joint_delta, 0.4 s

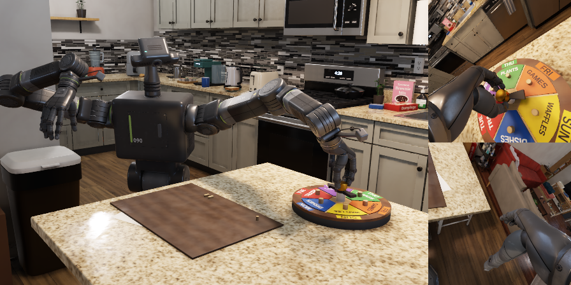R joints 122 48 -76 123 -93 99 -106, 412 -154 193, 0 -1 -100, 100 0 0, 96, tips 15 -12 123, 21 106 124, 4 106 125, -13 107 122, -28 104 102. L joints -42 125 20 48 97 -104 121, 388 696 85, -1 1 -100, 84 -55 -1, 29, tips 15 -22 124, 24 -66 125, 7 -67 126, -10 -40 66, -22 -39 60. Torso joints 224. Base. Camera 1620 565 484, -95 -19 -23, -20 98 1

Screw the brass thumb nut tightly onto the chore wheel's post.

R500502500501501499499500 L492504503489506494499481t502487497i499505499m499506497r500500496l502500496 B500500500
